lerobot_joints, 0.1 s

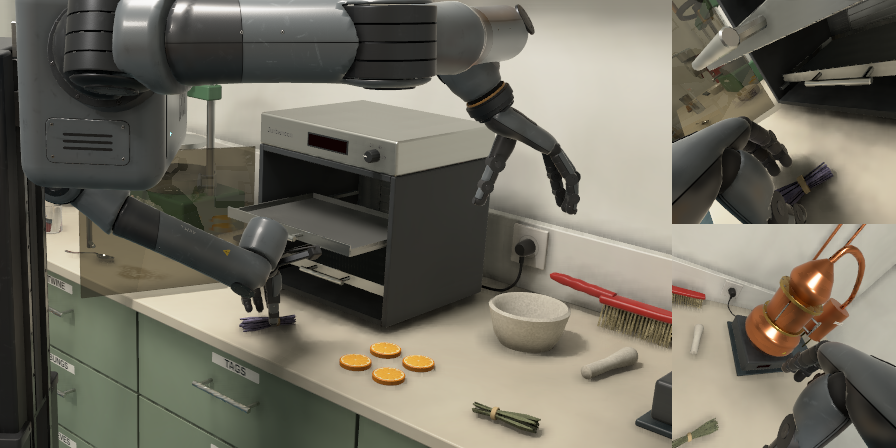R joints 89 36 -76 84 -120 73 -109, 603 52 370, 0 0 -100, 100 0 0, 96, tips 17 -13 122, 29 106 123, 6 107 125, -18 107 121. L joints -35 16 -9 103 -34 -79 126, 246 458 36, 13 16 -98, 29 -95 -12, 43, tips 17 -17 123, 26 -76 125, 6 -76 125, -15 -76 121. Torso joints 929. Camera 284 -1281 704, 4 96 -27, 100 -3 5
{"right_j1.pos": 88.5, "right_j2.pos": 36.3, "right_j3.pos": -76.0, "right_j4.pos": 83.8, "right_j5.pos": -120.2, "right_j6.pos": 73.3, "right_j7.pos": -109.2, "right_grip.pos": 100, "right_thumb_x.pos": 16.8, "right_thumb_y.pos": -12.7, "right_thumb_z.pos": 121.9, "right_index_x.pos": 29.1, "right_index_y.pos": 105.9, "right_index_z.pos": 123.5, "right_middle_x.pos": 5.6, "right_middle_y.pos": 107.0, "right_middle_z.pos": 124.6, "right_ring_x.pos": -18.0, "right_ring_y.pos": 106.8, "right_ring_z.pos": 121.1, "left_j1.pos": -35.3, "left_j2.pos": 15.9, "left_j3.pos": -9.3, "left_j4.pos": 103.3, "left_j5.pos": -33.7, "left_j6.pos": -79.3, "left_j7.pos": 125.8, "left_grip.pos": 44, "left_thumb_x.pos": 16.7, "left_thumb_y.pos": -16.6, "left_thumb_z.pos": 123.4, "left_index_x.pos": 26.1, "left_index_y.pos": -75.5, "left_index_z.pos": 124.6, "left_middle_x.pos": 5.6, "left_middle_y.pos": -75.7, "left_middle_z.pos": 124.7, "left_ring_x.pos": -15.2, "left_ring_y.pos": -76.3, "left_ring_z.pos": 121.1, "t1.pos": 928.9}

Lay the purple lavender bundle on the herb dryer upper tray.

{"right_j1.pos": 88.5, "right_j2.pos": 36.3, "right_j3.pos": -76.0, "right_j4.pos": 83.8, "right_j5.pos": -120.2, "right_j6.pos": 73.3, "right_j7.pos": -109.2, "right_grip.pos": 100, "right_thumb_x.pos": 16.8, "right_thumb_y.pos": -12.7, "right_thumb_z.pos": 121.9, "right_index_x.pos": 29.1, "right_index_y.pos": 105.9, "right_index_z.pos": 123.5, "right_middle_x.pos": 5.6, "right_middle_y.pos": 107.0, "right_middle_z.pos": 124.6, "right_ring_x.pos": -18.0, "right_ring_y.pos": 106.8, "right_ring_z.pos": 121.1, "left_j1.pos": -34.9, "left_j2.pos": 16.5, "left_j3.pos": -9.7, "left_j4.pos": 101.7, "left_j5.pos": -33.2, "left_j6.pos": -78.1, "left_j7.pos": 127.2, "left_grip.pos": 36, "left_thumb_x.pos": 16.7, "left_thumb_y.pos": -20.6, "left_thumb_z.pos": 123.4, "left_index_x.pos": 26.1, "left_index_y.pos": -70.5, "left_index_z.pos": 124.7, "left_middle_x.pos": 5.6, "left_middle_y.pos": -70.7, "left_middle_z.pos": 124.8, "left_ring_x.pos": -15.2, "left_ring_y.pos": -71.3, "left_ring_z.pos": 121.1, "t1.pos": 929.6}
